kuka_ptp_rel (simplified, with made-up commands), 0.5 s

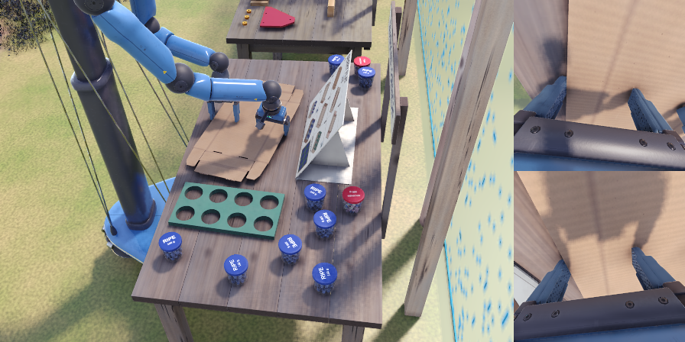R joints -18 24 51 16 -72 -62, 526 -10 25, -2 26 -96, -97 23 8, 94. L joints -22 -13 95 14 -76 -84, 330 56 23, 2 -26 -97, 97 -23 8, 94. Torso joints 815. Base. Camera 683 -1499 1304, -11 70 -71, 99 9 -7

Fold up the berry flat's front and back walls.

R: PTP_REL {A1 -1.98, A2 -3.17, A3 4.91, A4 -1.84, A5 1.93, A6 9.21}
L: PTP_REL {A1 -0.17, A2 3.01, A3 -1.89, A4 0.88, A5 -4.41, A6 -6.19}
